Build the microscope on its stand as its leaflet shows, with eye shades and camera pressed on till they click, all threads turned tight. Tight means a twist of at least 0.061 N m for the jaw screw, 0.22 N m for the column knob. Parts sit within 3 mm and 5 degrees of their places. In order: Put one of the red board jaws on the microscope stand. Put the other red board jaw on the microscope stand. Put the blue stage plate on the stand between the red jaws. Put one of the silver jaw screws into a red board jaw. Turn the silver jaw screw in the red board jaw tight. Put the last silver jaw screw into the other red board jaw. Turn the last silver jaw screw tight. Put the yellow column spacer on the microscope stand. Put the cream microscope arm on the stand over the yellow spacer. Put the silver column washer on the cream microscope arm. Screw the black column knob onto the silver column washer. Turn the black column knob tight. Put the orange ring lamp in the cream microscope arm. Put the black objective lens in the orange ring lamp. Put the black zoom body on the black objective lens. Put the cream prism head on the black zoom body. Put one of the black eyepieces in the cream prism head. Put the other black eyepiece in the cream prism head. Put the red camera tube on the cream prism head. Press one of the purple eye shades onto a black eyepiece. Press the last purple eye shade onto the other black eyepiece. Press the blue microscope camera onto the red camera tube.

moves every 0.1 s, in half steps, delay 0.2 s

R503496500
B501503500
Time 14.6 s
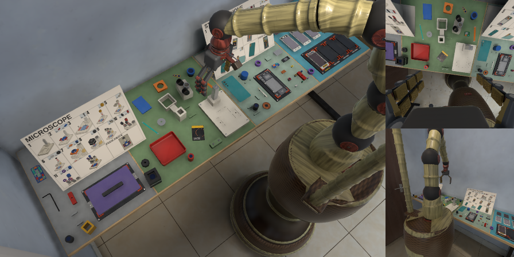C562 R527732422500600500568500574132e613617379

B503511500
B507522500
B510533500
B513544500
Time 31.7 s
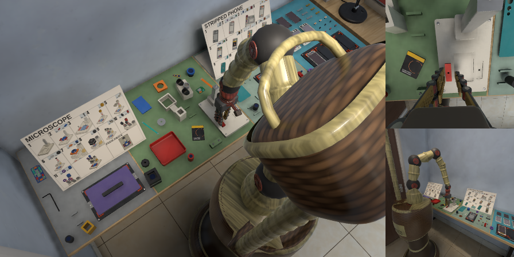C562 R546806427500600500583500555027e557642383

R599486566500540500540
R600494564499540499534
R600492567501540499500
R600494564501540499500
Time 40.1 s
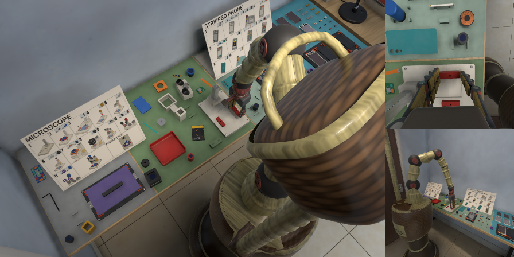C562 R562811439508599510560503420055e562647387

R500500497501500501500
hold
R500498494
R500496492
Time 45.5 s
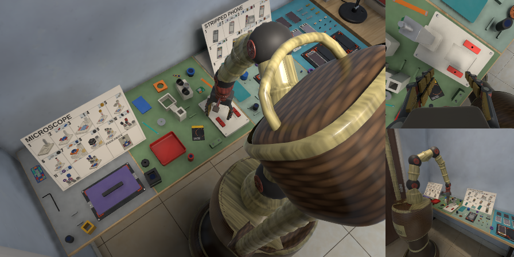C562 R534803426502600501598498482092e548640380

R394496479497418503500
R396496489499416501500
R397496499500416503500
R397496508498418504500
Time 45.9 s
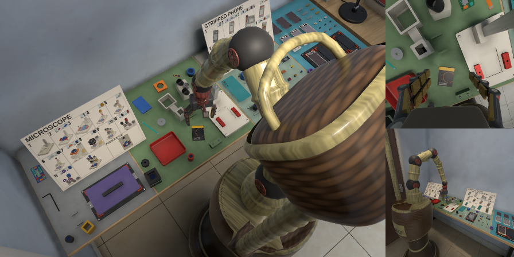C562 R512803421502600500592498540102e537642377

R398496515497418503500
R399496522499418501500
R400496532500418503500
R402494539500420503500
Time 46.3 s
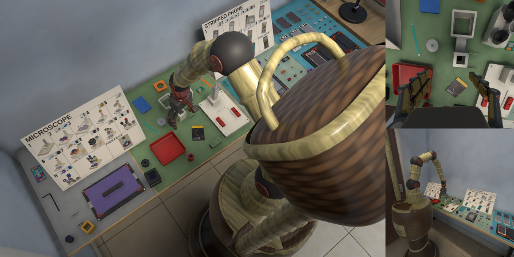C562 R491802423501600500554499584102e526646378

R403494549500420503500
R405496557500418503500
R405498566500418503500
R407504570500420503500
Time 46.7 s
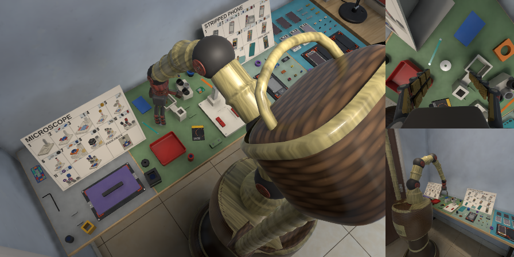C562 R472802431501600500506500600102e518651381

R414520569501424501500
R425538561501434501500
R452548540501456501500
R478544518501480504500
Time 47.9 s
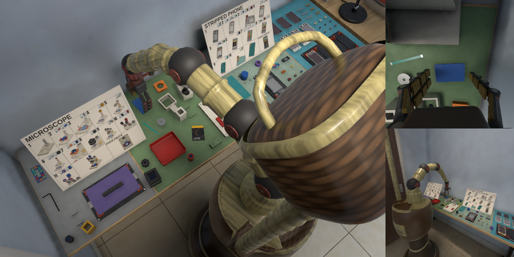C562 R446813450500600500434500575102e503675392

hold
R503498500
hold
hold
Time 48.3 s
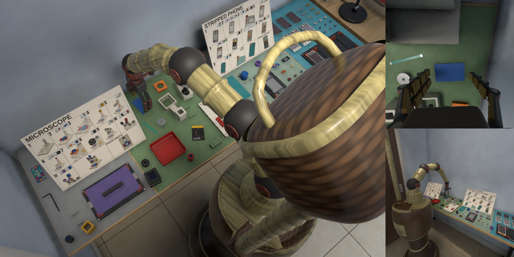C562 R446813450500600500434500575102e503675392

R503510500
R503524500
R501530499
R501522499
R503512497
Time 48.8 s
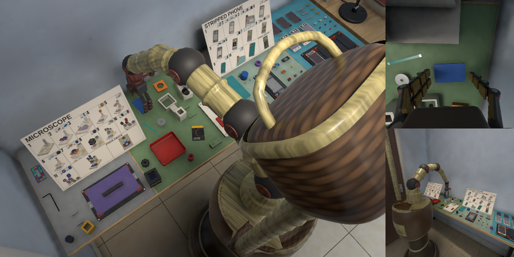C562 R446816450500600500434500575102e503677393

hold
hold
hold
R503496500
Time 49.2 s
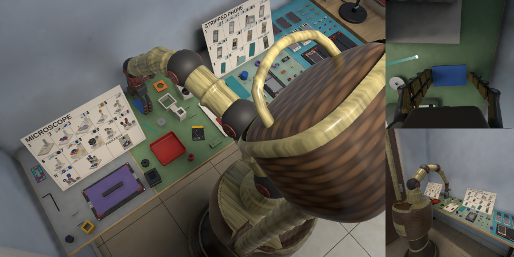C562 R446820450500600500434500575102e502679394

hold
R503494500
hold
hold
hold
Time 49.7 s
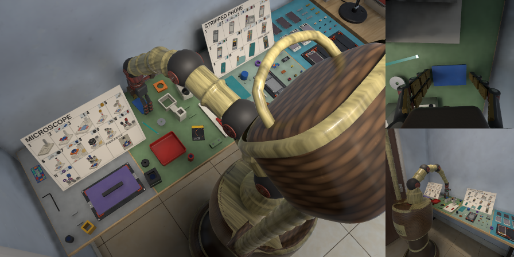C562 R446819450500600500434500575102e502679394

R503498500499500501460
R503498500499500501460
R503498500500500500460
hold
hold
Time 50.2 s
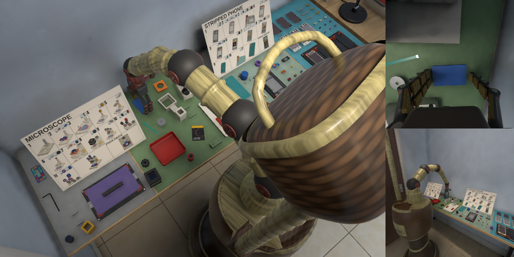C562 R446819450500600500434500575102e502679394

R503496497500500500460
R501496499500500500460
R501496499500500500490
R503496500500500500490
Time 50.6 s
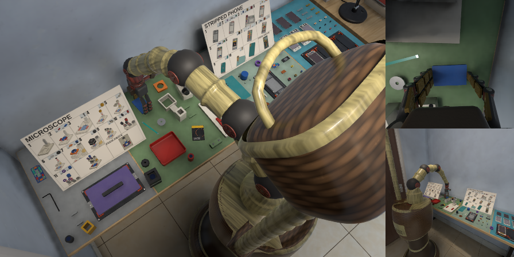C562 R446819450500600500434500575090e502679394

R503496500500500500490
hold
hold
hold
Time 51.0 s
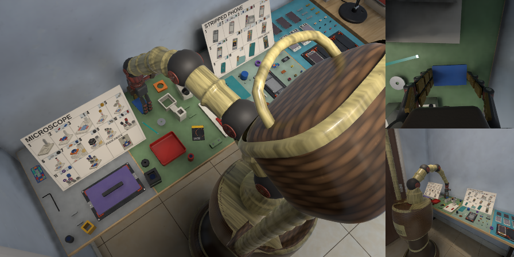C562 R446819450500600500434500575089e502679394

hold
R506472497
R511444495
R536424482500502500500
R567428466
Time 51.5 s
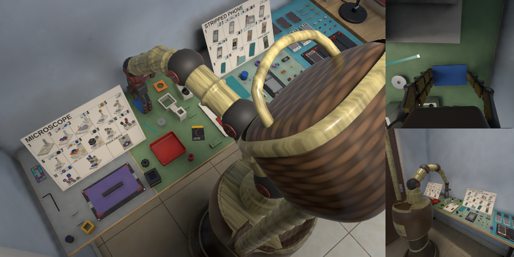C562 R447815450500600500434500575089e504675393

R593446453
R604464450499502499500
R610484447499504499500
R611490449
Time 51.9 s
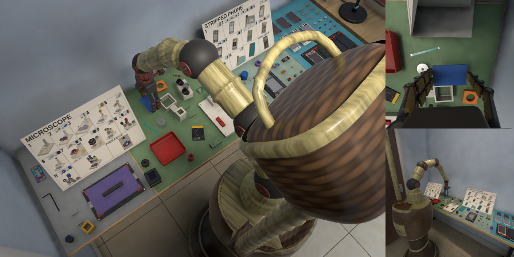C562 R461804443500600501435499576089e511662388

R616494453499502499500
R617494460499502499500
R621496470499504499500
R624496479
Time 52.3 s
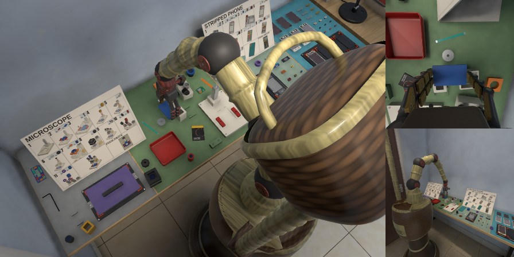C562 R486802432499600501437499577089e526648382

R625496489500502497500
R623496496500502497500
R623496501500504497500
R623496510
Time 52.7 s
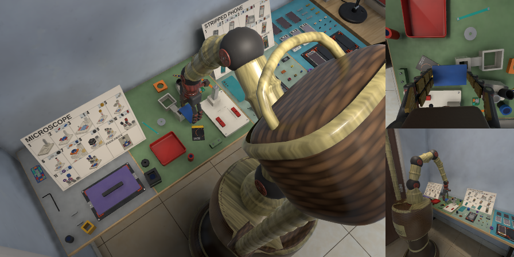C562 R512802429500600500438499578089e539643381

R623498515500502497500
R621504517500502497500
R613520519
R599536516500502497500
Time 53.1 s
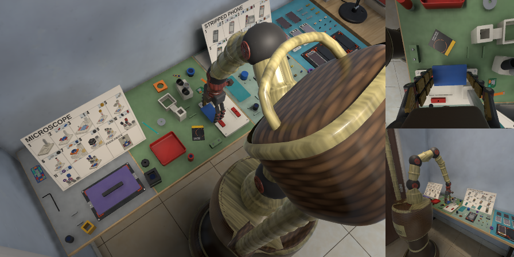C562 R533802431500600500439500579089e549641382

R566546511
R532542505
R508526500
R501508499
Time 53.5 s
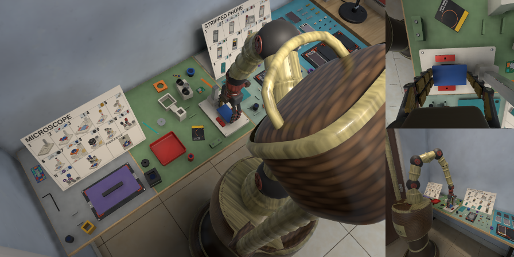C562 R551811434500600499440501580089e559646390

hold
hold
R500500500501500501500
R499506499
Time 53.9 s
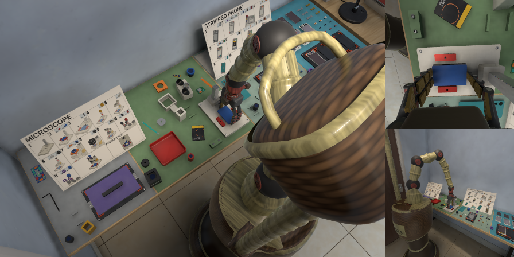C562 R551812434501600500440501580089e559647391

R500506497
R500504497
R500502497
R500502497
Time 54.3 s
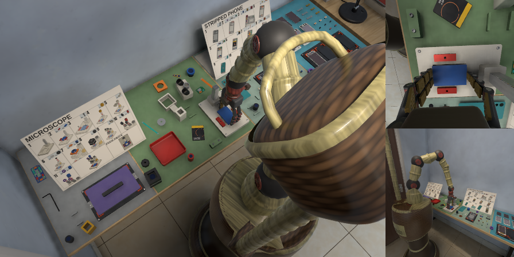C562 R551814435500600500440500580089e559648392

R500500497
hold
R500500497499500501500
hold
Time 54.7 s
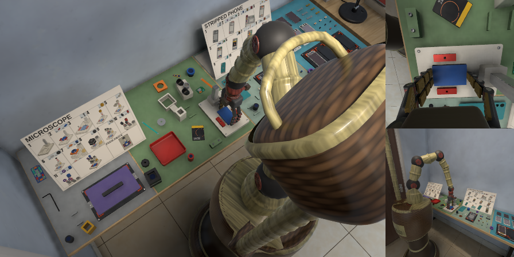C562 R551814435501600500440500580089e559649392

hold
R500498497
R500496497
hold
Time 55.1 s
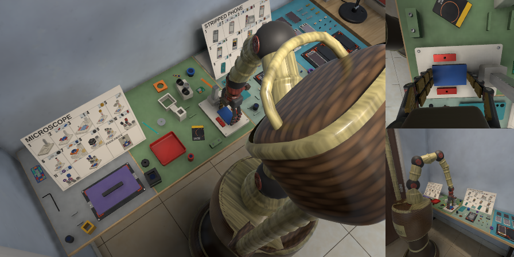C562 R551814435500600500440500580089e559649393

R500498497
hold
R502498496
hold
R503498497
R501498499
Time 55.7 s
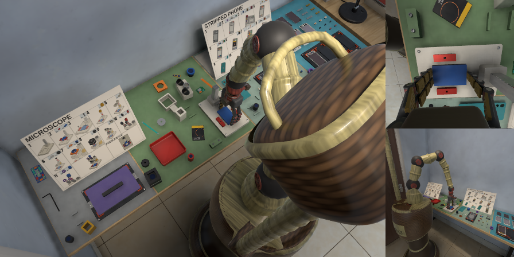C562 R551814434500600500440500580089e559649393

R500498500
hold
R499498499
R497498497
R497498494
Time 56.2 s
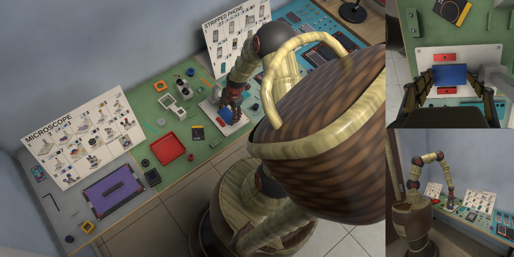C562 R551814435500600500440500580089e559649393

R500498494
hold
hold
R501498499
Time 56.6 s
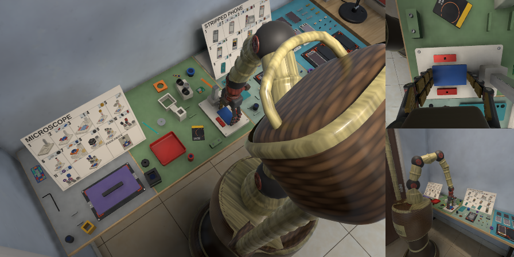C562 R551815434500600500440500580089e559649393

hold
hold
R500498500500500500510
hold
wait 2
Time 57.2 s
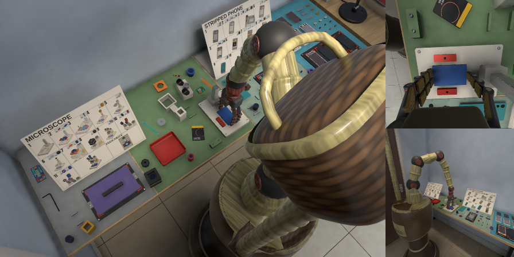C562 R551815434500600500440500580089e559649393

hold
hold
R502490496
R502476496
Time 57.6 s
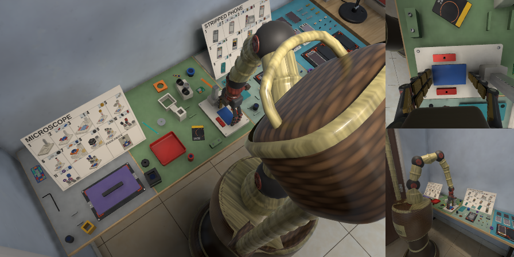C562 R551815435500600500440500580099e559649393

R500474497
R499482499
R500494497
hold
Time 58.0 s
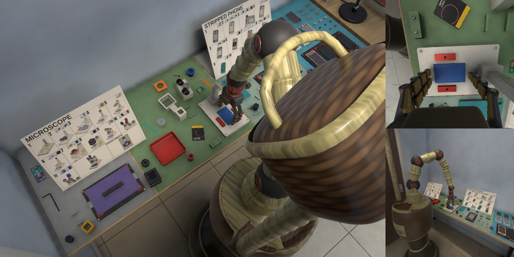C562 R551811434500600500440500580099e559647391

hold
hold
hold
R497496494
hold
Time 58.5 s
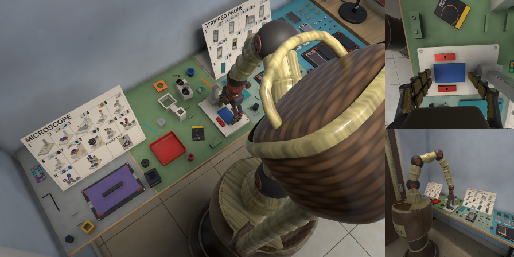C562 R551811435500600500440500580099e560647391

hold
hold
R495476486500500500460
R488456470500500500460
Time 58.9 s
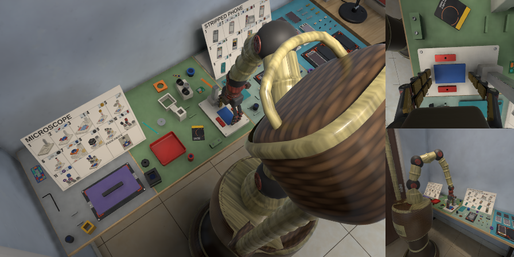C562 R551811434500600500440500580099e559647391

R470452437501500499460
R455468404
R447484387
R445492387499500501460
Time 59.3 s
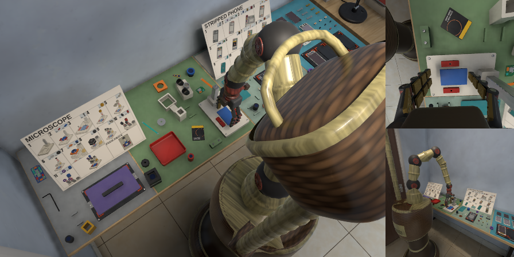C562 R545804423501600501440500580094e556639380

R447500390499500501460
R451504397499500501460
R466518427499500501460
R483530459499500501460
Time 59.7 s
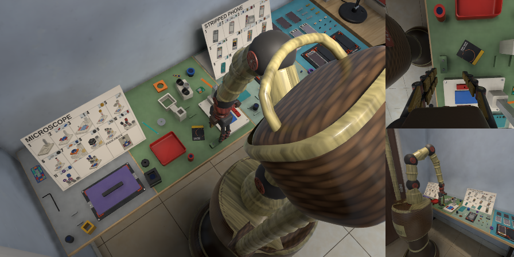C562 R534804401501600501440500580060e549635369

R495524486499500501463
R499508496
hold
hold
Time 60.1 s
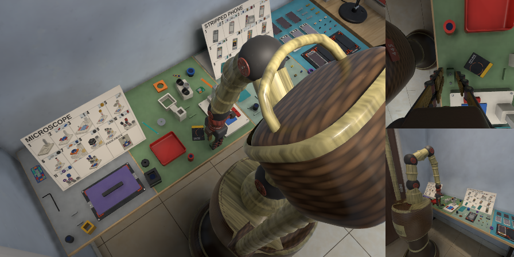C562 R532808395501600501440500580024e546638369

hold
hold
R501500501
R503500503
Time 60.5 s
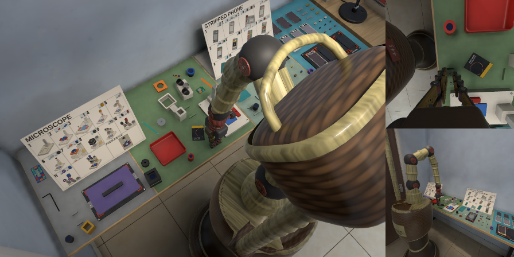C562 R532808395501600501440500580014e546638369

hold
hold
hold
R500510497
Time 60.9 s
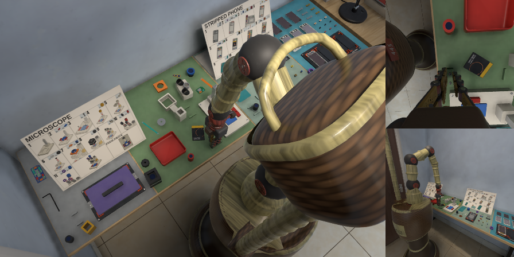C562 R532808396501600500440500580014e546638370

R499524499
R499528499
R500520500
R503510497
hold
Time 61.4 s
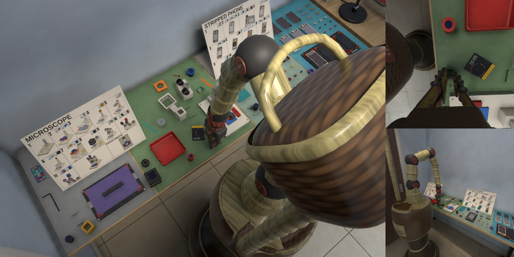C562 R532813396501600500440500580014e544642374

Re491500522
hold
hold
R501500501
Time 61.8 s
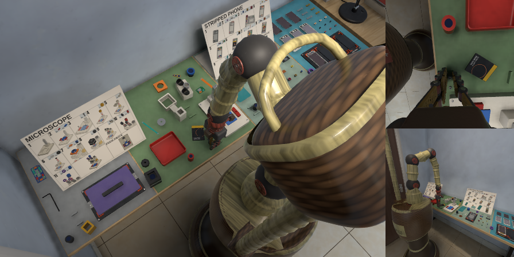C562 R532814395500600501440500580014e543642375

hold
hold
R503500503500500500493
R503500503500500500493
